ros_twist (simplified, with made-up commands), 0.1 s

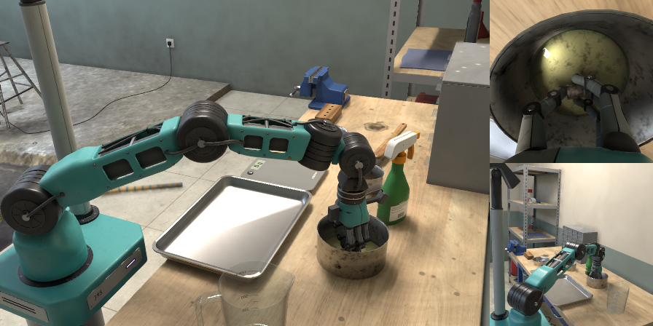R 616 282 27, 0 0 -100, 79 -62 0, 19, tips 0 -12 120, 19 8 121, 0 21 125, -19 8 121. Camera 811 -592 704, -40 79 -47, 90 43 -4

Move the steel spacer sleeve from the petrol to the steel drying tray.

twist: {linear: {x: -0.009, y: 0.003, z: 0.146}, angular: {x: 0.04, y: -0.06, z: 0.00}}
gripper: {position: 0.004}
thumb: {thumb_x: 0.000, thumb_y: 0.000, thumb_z: 0.000}
index: {index_x: 0.000, index_y: 0.000, index_z: 0.000}
middle: {middle_x: 0.000, middle_y: 0.000, middle_z: 0.000}
ring: {ring_x: 0.000, ring_y: 0.000, ring_z: 0.000}
